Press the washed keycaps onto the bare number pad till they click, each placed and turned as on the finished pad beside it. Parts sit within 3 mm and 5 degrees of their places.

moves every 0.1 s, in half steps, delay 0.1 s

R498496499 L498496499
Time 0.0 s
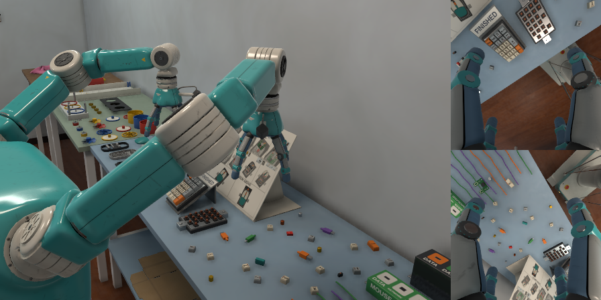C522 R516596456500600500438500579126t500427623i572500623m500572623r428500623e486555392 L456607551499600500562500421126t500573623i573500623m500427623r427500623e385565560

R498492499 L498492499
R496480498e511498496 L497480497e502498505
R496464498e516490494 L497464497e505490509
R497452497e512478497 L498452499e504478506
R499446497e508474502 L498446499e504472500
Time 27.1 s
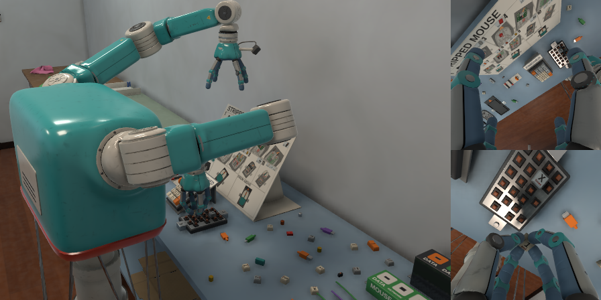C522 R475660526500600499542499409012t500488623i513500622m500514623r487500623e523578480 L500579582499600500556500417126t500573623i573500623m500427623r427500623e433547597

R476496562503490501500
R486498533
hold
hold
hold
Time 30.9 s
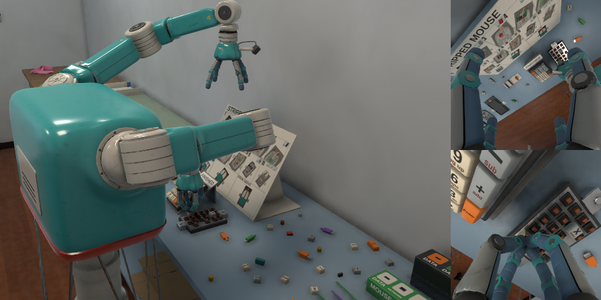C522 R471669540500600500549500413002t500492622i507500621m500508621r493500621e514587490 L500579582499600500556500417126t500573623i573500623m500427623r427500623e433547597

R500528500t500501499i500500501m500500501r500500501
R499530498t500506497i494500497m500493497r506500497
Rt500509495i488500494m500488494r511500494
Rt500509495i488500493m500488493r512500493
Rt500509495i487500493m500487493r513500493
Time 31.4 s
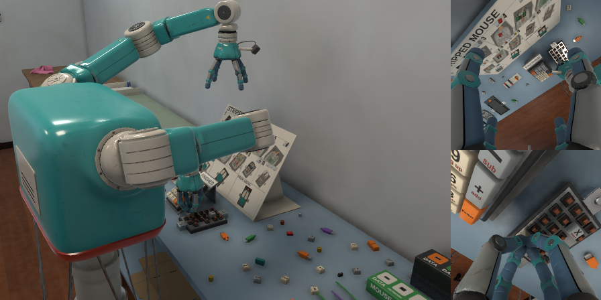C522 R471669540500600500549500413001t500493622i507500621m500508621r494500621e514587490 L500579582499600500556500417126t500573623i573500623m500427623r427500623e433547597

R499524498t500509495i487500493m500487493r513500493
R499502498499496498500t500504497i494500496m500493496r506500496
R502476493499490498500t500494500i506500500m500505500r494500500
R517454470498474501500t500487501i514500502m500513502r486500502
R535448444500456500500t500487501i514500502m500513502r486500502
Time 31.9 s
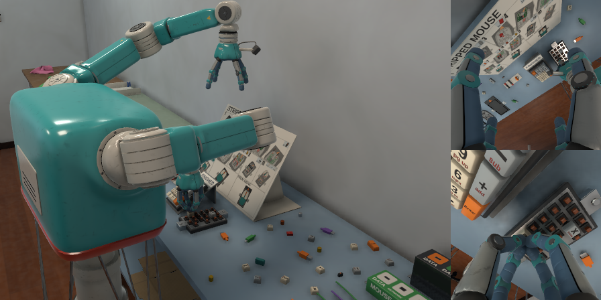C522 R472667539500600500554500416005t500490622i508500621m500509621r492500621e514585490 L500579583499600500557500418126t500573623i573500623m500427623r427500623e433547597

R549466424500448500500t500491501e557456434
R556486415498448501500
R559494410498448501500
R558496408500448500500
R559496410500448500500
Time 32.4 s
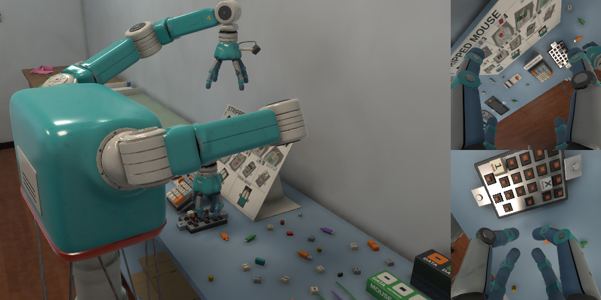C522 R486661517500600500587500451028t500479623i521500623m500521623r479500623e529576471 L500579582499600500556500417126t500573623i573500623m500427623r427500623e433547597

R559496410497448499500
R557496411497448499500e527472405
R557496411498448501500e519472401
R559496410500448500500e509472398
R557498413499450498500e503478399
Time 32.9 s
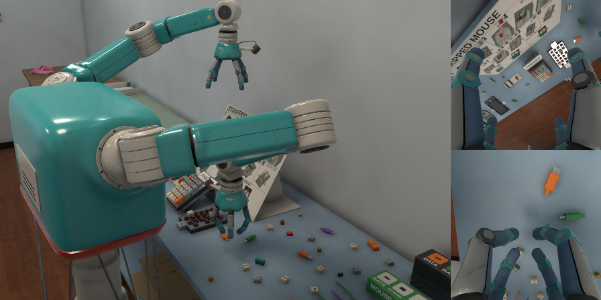C522 R503660493500600500600500499028t500479623i521500623m500521623r479500623e538569444 L500579582499600500556500417126t500573623i573500623m500427623r427500623e433546597

R548496427497456499500
R535496444498466501500
R517498470500482500500
R505498490
hold
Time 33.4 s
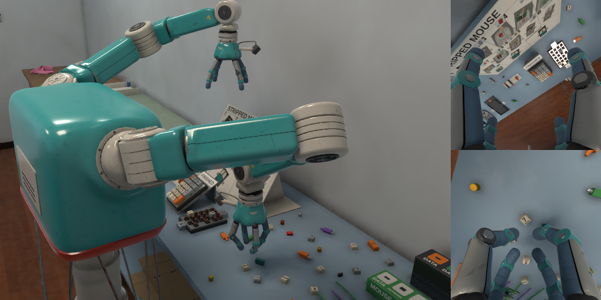C522 R512660478500600501596500528028t500479623i521500623m500521623r479500623e537565424 L500579582499600500556500417126t500573623i573500623m500427623r427500623e433547597

hold
R494518502
R491542503
R491556505
R492558503
R496546500
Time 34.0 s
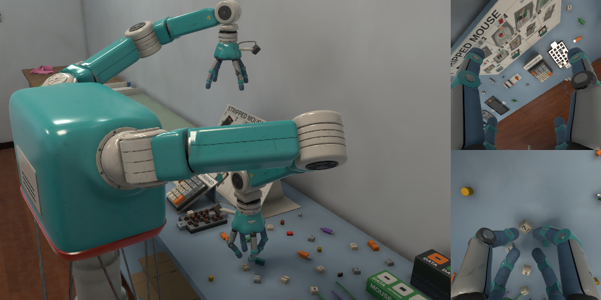C522 R511668479500600500596500528028t500479623i521500623m500521623r479500623e538571427 L500579582499600500556500417126t500573623i573500623m500427623r427500623e433547597

R497530499
R498514501500498500500
hold
R499498498
hold
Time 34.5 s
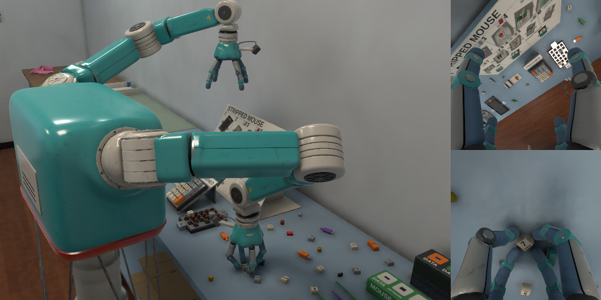C522 R511676479500600500596500529028t500479623i521500623m500521623r479500623e539577430 L500579582499600500556500417126t500573623i573500623m500427623r427500623e433547597

Rt500504500i496500500m500496500r504500500
R497498499t500505500i495500500m500495500r505500500
Rt500505500m500495500
Rt500505500i495500500m500495500r505500500
R497496499t500505500i495500500m500495500r505500500
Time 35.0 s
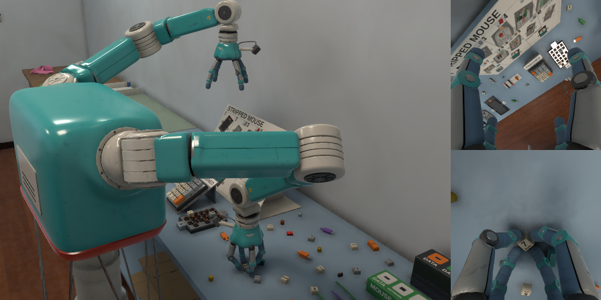C522 R511676479500600500596500529020t500483623i517500623m500517623r483500623e539577429 L500579582499600500556500417126t500573623i573500623m500427623r427500623e433547597

Rt500505500i495500500m500495500r505500500
Rt500505500i495500500m500494500r505500500
Rt500502499i497500499m500497498r503500499
Rt500505497i492500496m500491495r507500496
Rt500507495i489500493m500488493r511500493
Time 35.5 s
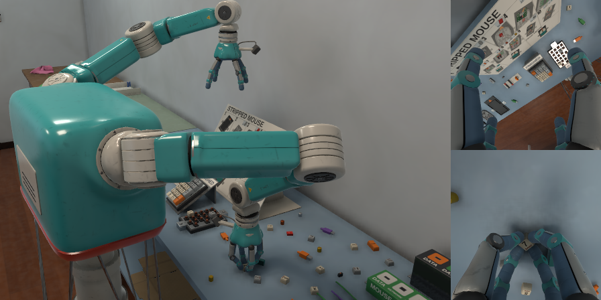C522 R510676479500600500596500529013t500487624i514500624m500514625r487500624e539577429 L500579582499600500556500417126t500573623i573500623m500427623r427500623e433547597

Ri490500494m500489494r510500494
R497494499500502500500
R498472501500506500500r509500496e498478501 Le500502500
R500448506500516500500m500490495
R498436524500546500500
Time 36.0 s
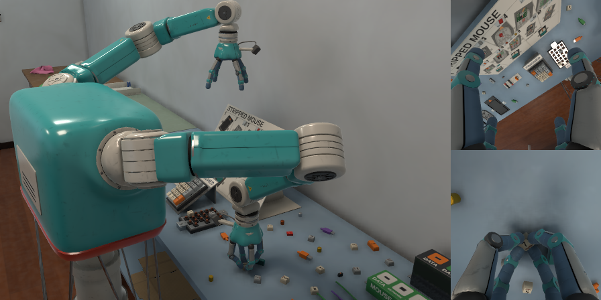C522 R510674479500600500596500527011t500488623i513500623m500513623r488500623e539575429 L500579582499600500557500417126t500573623i573500623m500427623r427500623e433547597

R499438543500574500500
R499456562502584499500e498490541
R499476577502586499500e498502565
R492488582500586500500e497510573
R483496581500588500500
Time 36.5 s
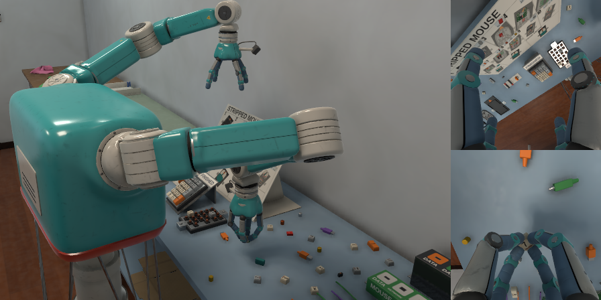C522 R511661493500600500593500463011t500488623i512500623m500513623r488500623e538570437 L500579582499600500556500417126t500573623i573500623m500427623r427500623e433547597

R474498580502588499500
R467496578502586499500
R461496574502588499500
R456496572502588499500e473512578
R452496571502588499500
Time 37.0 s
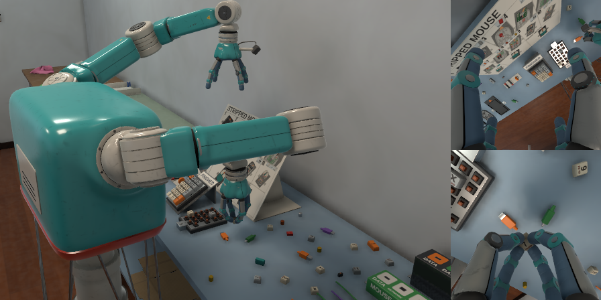C522 R504661515500600500535500406011t500488623i512500623m500513623r488500623e535576457 L500579582499600500556500417126t500573623i573500623m500427623r427500623e433547597

R448494568502588499500
R445494565502588499500
R443496564502588499500
R442496562502588499500
R442496557502584499500
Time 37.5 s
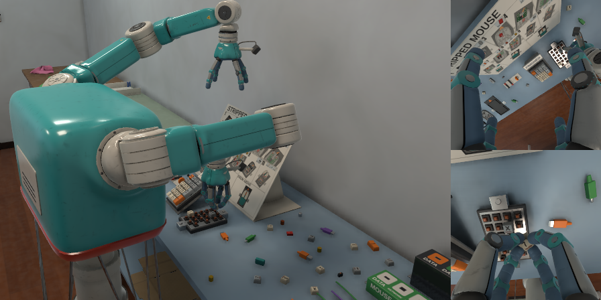C522 R489660534500600500454500411011t500488623i512500623m500513623r488500623e525579477 L500579582499600500556500417126t500573623i573500623m500427623r427500623e433547597

R450496548502572499500
R462496535502554499500
R479496518500530500500
hold
hold
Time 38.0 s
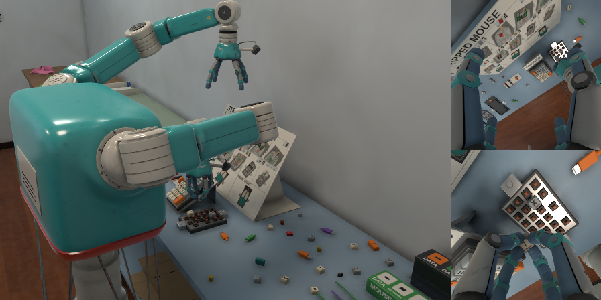C522 R478660545500600500413500450011t500488623i512500623m500513623r488500623e516582489 L500579582499600500556500417126t500573623i573500623m500427623r427500623e433547597

Rt500506497i491499496r510499495
R499502498
R504516499
R506532498
R506534498
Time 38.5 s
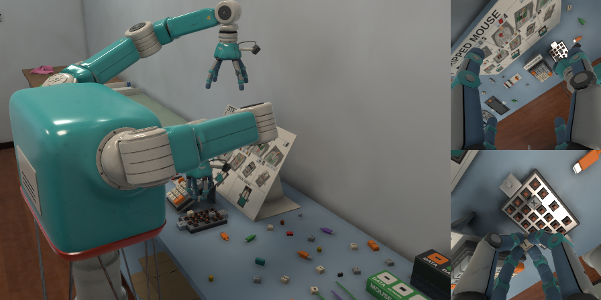C522 R478662545500600500413500451011t500488623i513500623m500513623r488500623e516583489 L500579582499600500556500417126t500573623i573500623m500427623r427500623e433547597

R503530497
R499526498
R497518499
R497508499
hold
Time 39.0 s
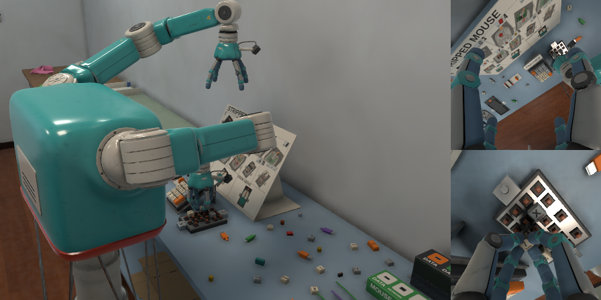C522 R479670545500600500413500450011t500488623i513500623m500513623r488500623e515588489 L500579582499600500556500417126t500573623i573500623m500427623r427500623e433547597

R500498500
hold
Rt500504498i493499496m500492496r507499496
Rt500502499i498500499m500497499r503500499
Rt500499500i501500500m500501500r499500500
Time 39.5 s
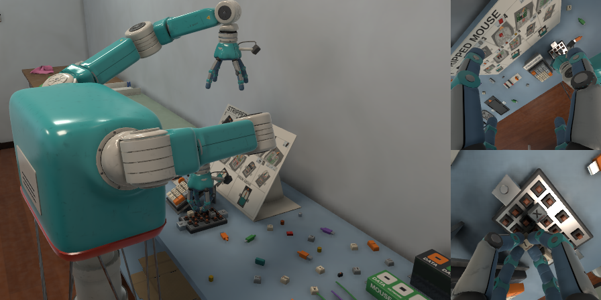C522 R479671545500600500413500450011t500488623i513500623m500513623r488500623e515588489 L500579582499600500556500417126t500573623i573500623m500427623r427500623e433547597

Rt500498500i502500500m500502500r498500500
Rt500497500i503500500m500503500r497500500
Rt500496500i504500500m500504500r496500500
Rt500495500i505500500m500506500r494500500
Rt500496500m500504500
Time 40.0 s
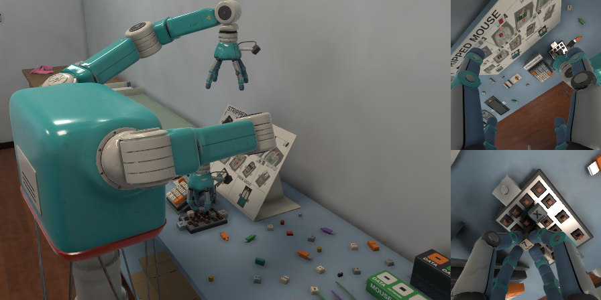C522 R479671545500600500413500450018t500484623i516500623m500516623r485500623e515588489 L500579582499600500556500417126t500573623i573500623m500427623r427500623e433547597

hold
hold
Rm500502500
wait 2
R499484498t500504500i495500500m500496500r505500500
R499472498
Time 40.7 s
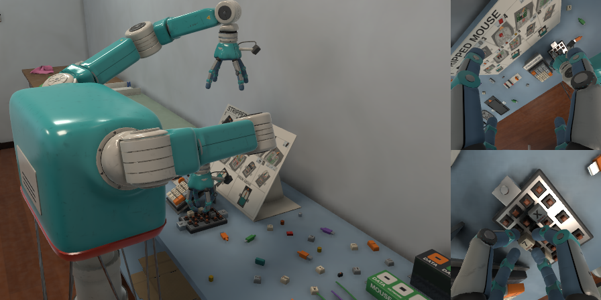C522 R479671545500600500413500451026t500480623i520500623m500520623r480500623e515588489 L500579582499600500556500417126t500573623i573500623m500427623r427500623e433547597

R499478498t500504500i495500500r505500500
R497488499t500504500i495500500m500495500r505500500
Rt500504500i495500500m500495500r505500500
R497498499t500504500i495500500m500495500r505500500
R497504499t500504500i495500500m500495500r505500500
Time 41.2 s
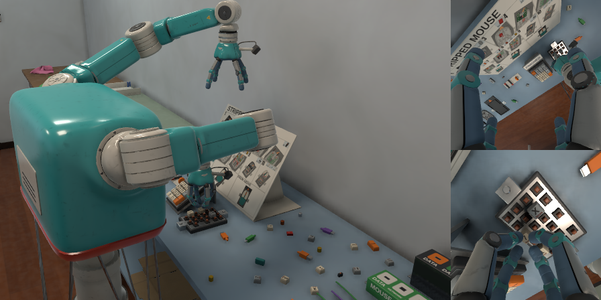C522 R479667545500600500413500450014t500486623i513500623m500514623r486500623e516586489 L500579582499600500556500417126t500573623i573500623m500427623r427500623e433547597

R497510499t500503498i494500497m500494497r506500497
R500516500t500515492i478500486m500479487r522500486
R500518500t500504499i493500497m500494497r507500497
R497520499t500505497i491500495m500491495r509500495
R499526498t500499500i498500500m500498500r501500500
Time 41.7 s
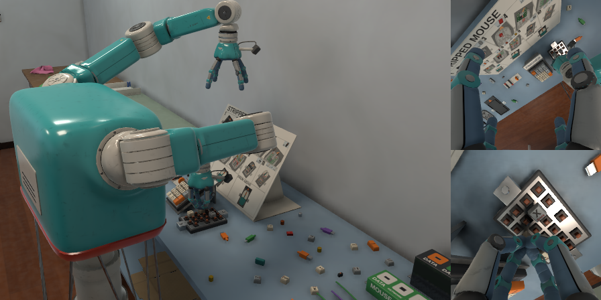C522 R479669545500600500413500451001t500493621i506500621m500507621r494500621e515588489 L500579582499600500556500417126t500573623i573500623m500427623r427500623e433547597

R499526498t500504498i493500497m500494497r506500497
Rt500513492i482500488m500482488r518500488
Rt500522484i470500475m500470475r529500475
Rt500525480i466500468m500466469r533500468
R500518496t500523481i468500470m500468470r532500470
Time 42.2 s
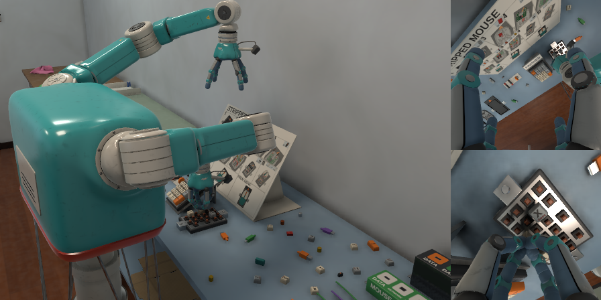C522 R479670545500600500413500450000t500494621i505500620m500506620r495500620e515588489 L500579582499600500556500417126t500573623i573500623m500427623r427500623e433547597

R502496493500494500500t500515488i477500481m500476481r523500481
R503468486500484500500t500499498i498500497m500496497r502500497
R516448462500458500500t500487502i515500503m500513503r485500503e529454474
R530448436500432500500t500486503i516500503m500515503r484500503
R539470415498420501500
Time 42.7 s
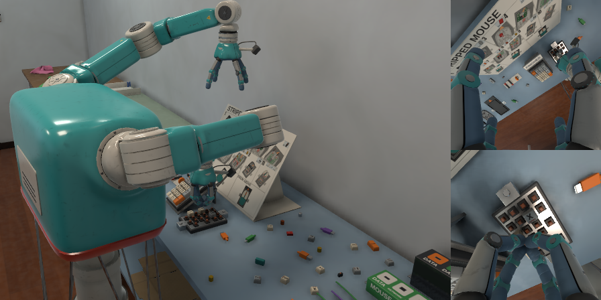C522 R482663539500600500427500432011t500487621i510500621m500511621r490500620e518583486 L500579582499600500557500417126t500573623i573500623m500427623r427500623e433547597

R545488407498416501500
R546496404498416501500m500503501r497500501
R546498404499418498500
R545498402499418498500
R545496402498416501500
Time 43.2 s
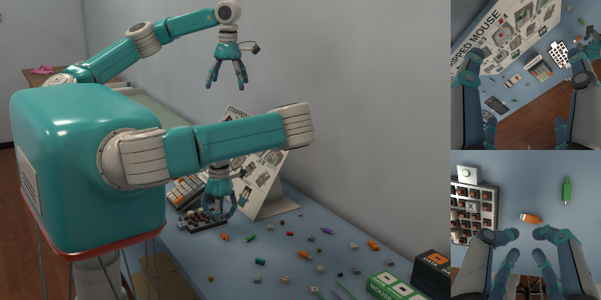C522 R495661514500600501497501400029t500479623i521500623m500522623r479500623e532576464 L500579582499600500556500417126t500573623i573500623m500427623r427500623e433547597

R548496404498416501500e521474407
R548498404497416499500e516468405
R547496402497416499500e508470401
R545496402498418501500
R547496402498418501500
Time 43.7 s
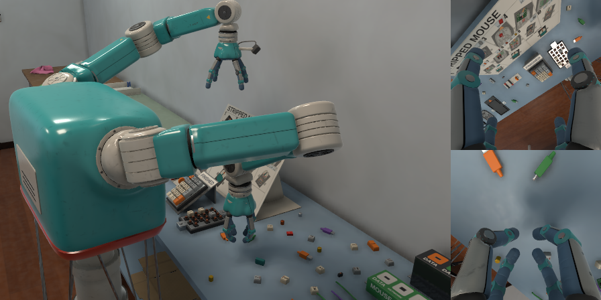C522 R508660487500600500570500428029t500479623i521500623m500522623r479500623e538568437 L500579582499600500556500417126t500573623i573500623m500427623r427500623e433547597

R546496404498420501500
R537496420499430498500
R527496439499446498500
R515498467498470501500
hold
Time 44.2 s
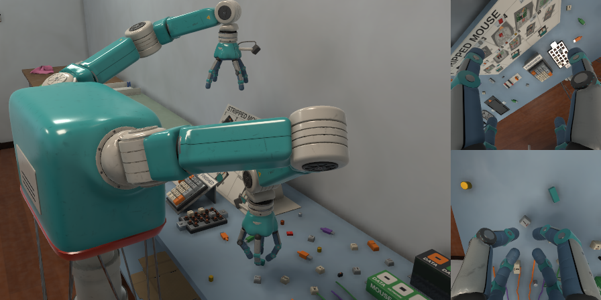C522 R518660466500600500598500482029t500479623i521500623m500522623r479500623e534563410 L500579582499600500556500417126t500573623i573500623m500427623r427500623e433547597

hold
hold
R495518504e507508519
R494540507
R495552508
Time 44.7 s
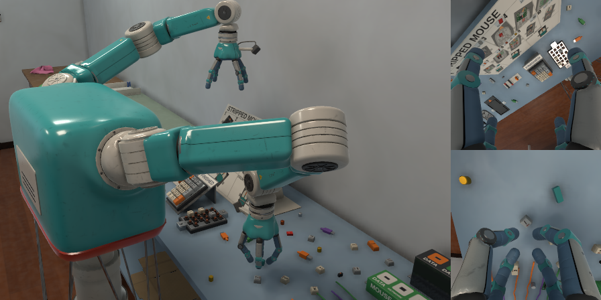C522 R518663466500600500599500484029t500479623i521500623m500522623r479500623e534564411 L500579582499600500556500417126t500573623i573500623m500427623r427500623e433547597

R496556506
R496546501
R497530499
R498514501
hold
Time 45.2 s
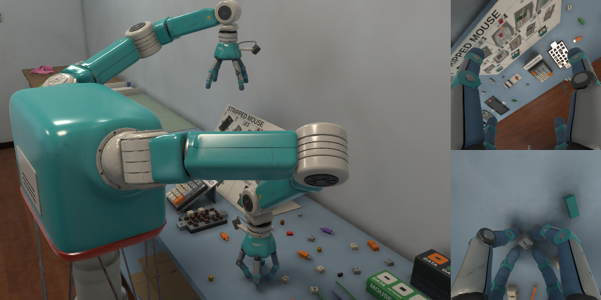C522 R517676467499600500599500483029t500479623i521500623m500522623r479500623e537573417 L500579582499600500556500417126t500573623i573500623m500427623r427500623e433547597

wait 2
Rt500506500i496500500m500494500r505500500
hold
Rt500506500i495500500m500494500r505500500
Rt500506500i495500500m500494500r506500500
Rt500506500i495500500m500494500r506500500
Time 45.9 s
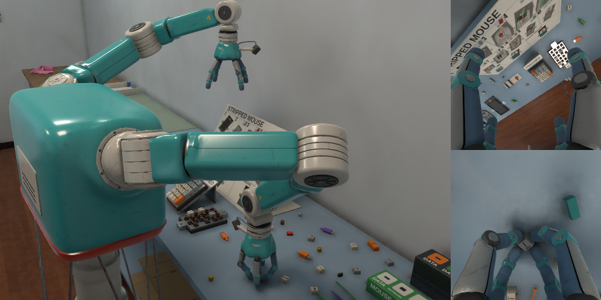C522 R517676467500600500599500483019t500484623i518500623m500517624r483500623e537574417 L500579582499600500556500417126t500573623i573500623m500427623r427500623e433547597

Rt500506500i495500500m500494500r506500500
Rt500501499i495500500m500499499r501500499
Rt500500499i495500500
Rt500505497i496500498m500492496r506500497
Rt500509496i493500495m500487494r512500495
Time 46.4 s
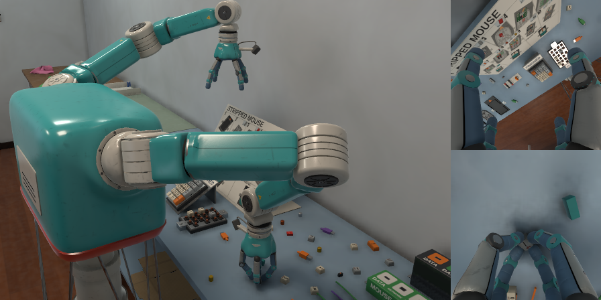C522 R517676467500600500599500483013t500487624i512500624m500514624r486500624e537573417 L500579582499600500556500417126t500573623i573500623m500427623r427500623e433547597

Rt500508497i494500496m500489496r511500496
hold
Rr509500496
Ri493500497r510500496
Rt500508497m500489495
R500484500500502500500i492500496r510500495
R498460501500508500500t500508496i491500495m500488494r511500494
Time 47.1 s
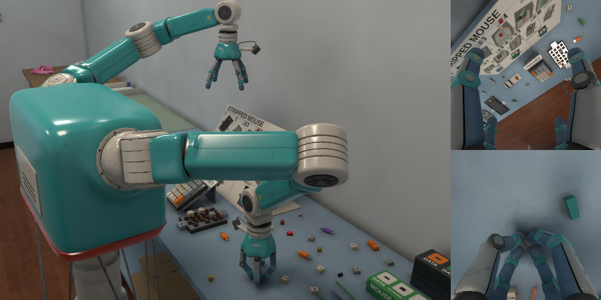C522 R517675467500600500599500483010t500489624i512500623m500513624r488500624e537573417 L500579582499600500556500417126t500573623i573500623m500427623r427500623e433547597

R499440520502528499500m500487494e495462498
R503432548502558499500t500509495
R502444576500578500500r511500494
R500470594500584500500r512500494
R492488601500582500500e508510597
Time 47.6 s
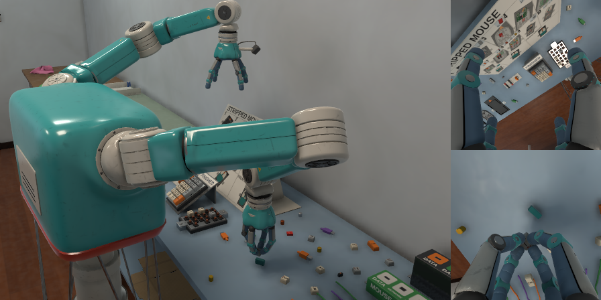C522 R518661480500600500580500440010t500489624i512500623m500513624r488500624e537566421 L500579582499600500556500417126t500573623i573500623m500427623r427500623e433547597

R480496603500582500500
R467496602502584499500
R459496598502584499500
R454494594502584499500
R446494590502584499500e475514594
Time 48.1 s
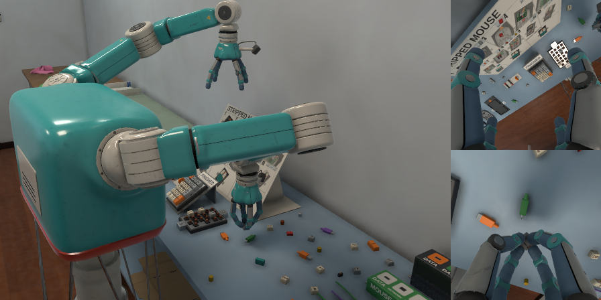C522 R511661508500600499514500401010t500489624i512500623m500513624r488500624e537571448 L500579582499600500556500417126t500573623i573500623m500427623r427500623e433547597

R441496590502584499500e466510598
R438496587502584499500e460512594
R437496583502584499500e457514586
R434494582502584499500e449516583
R439496572502574499500
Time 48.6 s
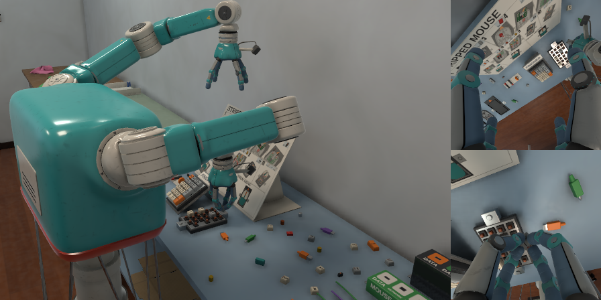C522 R494660532500600500438500422010t500489624i512500623m500513624r488500624e528575473 L500579582499600500556500417126t500573623i573500623m500427623r427500623e433547597

R449496557502560499500
R466498536502540499500
R487496516502518499500
hold
hold
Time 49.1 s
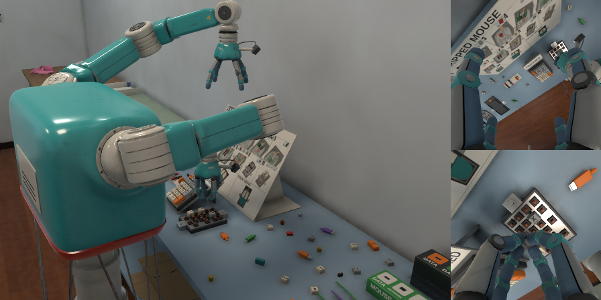C522 R485660544500600500412500452010t500489624i512500623m500513624r488500624e518577486 L500579582499600500556500417126t500573623i573500623m500427623r427500623e433547597

R499498498
R501506497
R503520497
R503528497
R503528497
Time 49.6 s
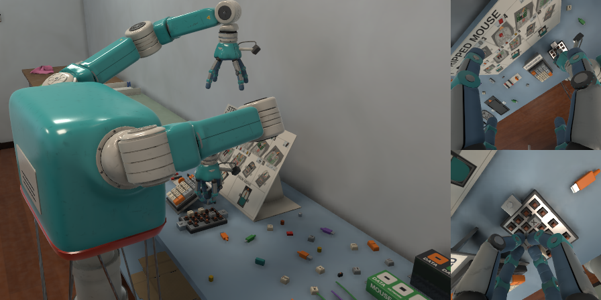C522 R485663543500600500413500452010t500489624i512500623m500513624r488500624e518579486 L500579582499600500556500417126t500573623i573500623m500427623r427500623e433547597

R501522497
R499518498m499487493
R499512498
hold
Rm499487494
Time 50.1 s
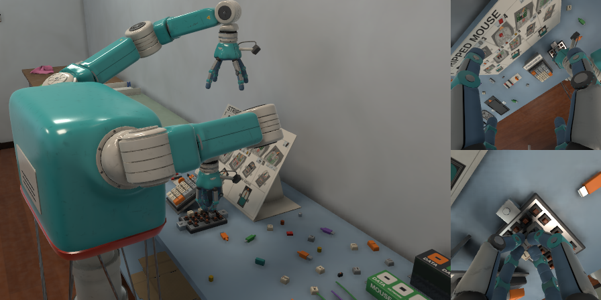C522 R486669543500600500413500451010t500489624i512500623m500513624r488500624e518583486 L500579582499600500556500417126t500573623i573500623m500427623r427500623e433547597

hold
Rm499487494
R498498501m499487493
Rm499487493
Rm499487493
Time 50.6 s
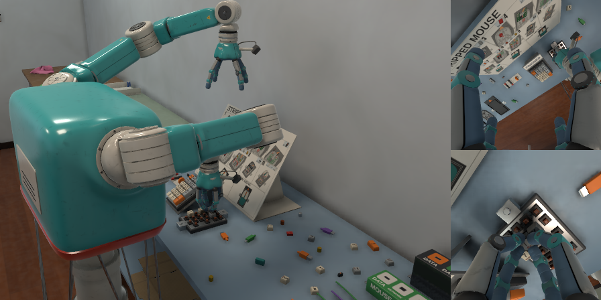C522 R486669543500600500413500451010t500489624i512500623m500513624r488500624e518583486 L500579582499600500556500417126t500573623i573500623m500427623r427500623e433547597

Rm499487494
Rm499487494
Rm499487494
Rm499487494
Rt500504498i495500498m499493497r506500497
Rt500499500i499500500m500499500r501500500
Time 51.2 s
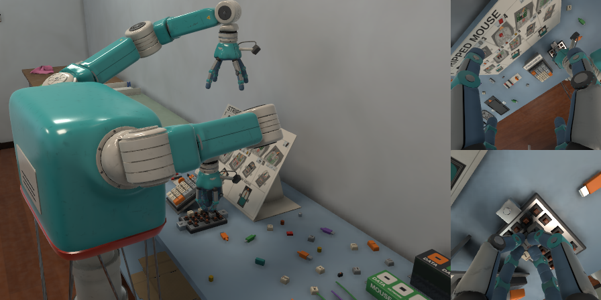C522 R486669543500600500413500451010t500489624i512500623m500513624r488500624e518583487 L500579582499600500556500417126t500573623i573500623m500427623r427500623e433547597

Rt500499500i502500500m500501500r498500500
Rt500498500i503500500m500503500r497500500
Rt500497499i504500499m500504499r497500499
Rt500491499i508500500m500507499r493500499
Rt500493499i505500500r494500499
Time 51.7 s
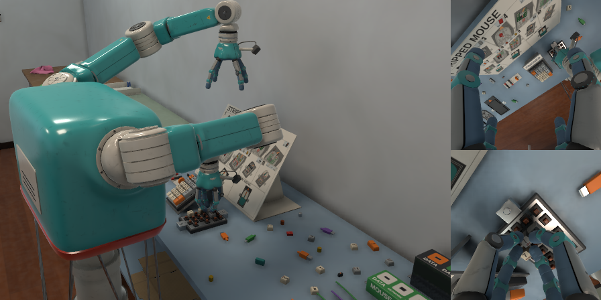C522 R486669543500600500413500451017t500486624i515500623m500516624r484500624e518583487 L500579582499600500556500417126t500573623i573500623m500427623r427500623e433547597

Rm500504500r496500500
Ri501500500m500501499
Ri501500500
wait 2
R497490499t500505500i496500500m500496500r505500500
R497484499
R499486498t500505500i496500500m500496500r506500499
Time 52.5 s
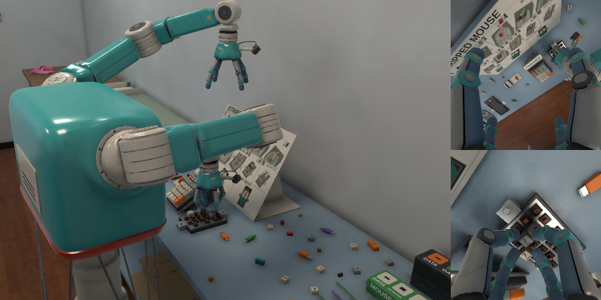C522 R486668543500600500413500451026t500480623i520500623m500520623r480500623e518583486 L500579582499600500556500417126t500573623i573500623m500427623r427500623e433547597

R499492498t500505500i495500500m500496500r506500499
R497496499t500505500m500496500r505500500
Rt500505500i495500500m500496500r504500500
R497502499t500504500i495500500m500495500r504500500
R497510499m500495500
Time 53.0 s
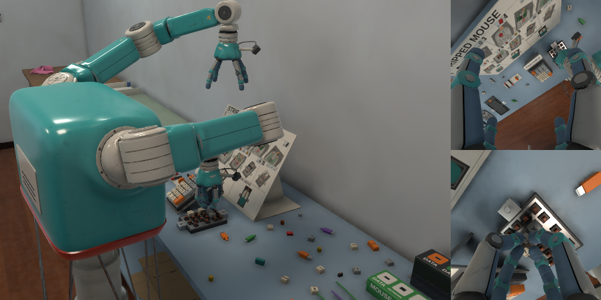C522 R486667543500600500413500452012t500489623i513500623m500514623r488500623e518582486 L500579582499600500556500417126t500573623i573500623m500427623r427500623e433547597

R499516498t500503499i495500498m500496498r505500498
R500520500t500512493i483500490m500484490r517500490
R500520500t500504498i494500497m500494497r505500497
R499526498t500508495i486500492m500487493r514500492
R501526497498500501500t500514491i477500485m500478486r522500485
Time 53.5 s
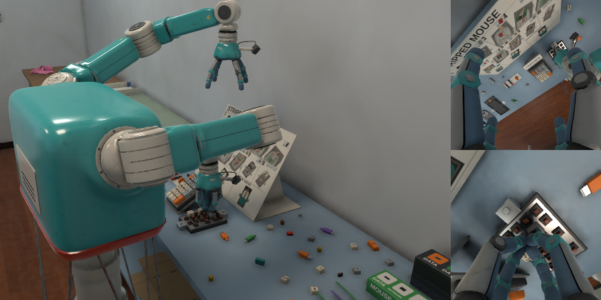C522 R485670543500600501413501451003t500493622i509500622m500509622r491500622e517584487 L500579582499600500556500417126t500573623i573500623m500427623r427500623e433547597

Rt500518487i472500479m500473480r528500479
Rt500520486i470500477m500471478r530500477
Rt500520485i469500476m500471477r530500476
R501520497i470500476
R501498497t500511491i480500485m500481486r520500485
R503472490t500492499i502500497m500503498r497500497
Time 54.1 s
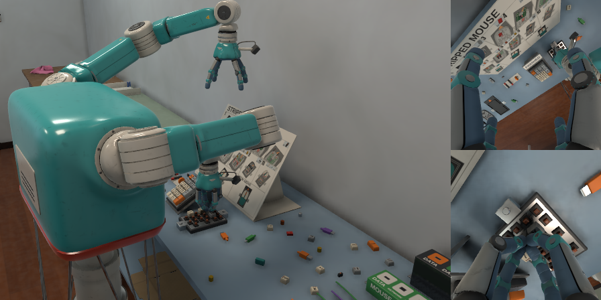C522 R485670543500600501413500451002t500493622i509500622m500509622r491500622e517584487 L500579582499600500556500417126t500573623i573500623m500427623r427500623e433547597

R514452463500498500500t500478501i519500501m500520501r480500501
R526448431500494500500t500476503i524500503m500525504r477500503
R533468409500494500500r481500503
R538488401500494500500t500493501i510500501
R539496396500494500500
